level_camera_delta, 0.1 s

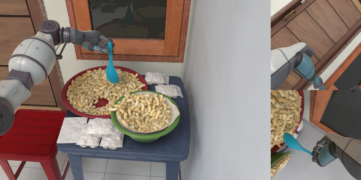R -119 457 874, 78 9 -63, 62 10 78, 0, tips 23 46 153, 34 67 154, 12 64 154. L -827 455 869, 90 2 43, 40 28 -87, 119, tips 21 14 152, 30 -130 154, 6 -130 154. Camera 1351, -1 61 79, 100 2 0

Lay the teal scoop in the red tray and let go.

R484503472517508491500t503525490i498490496m496486492 L500500500
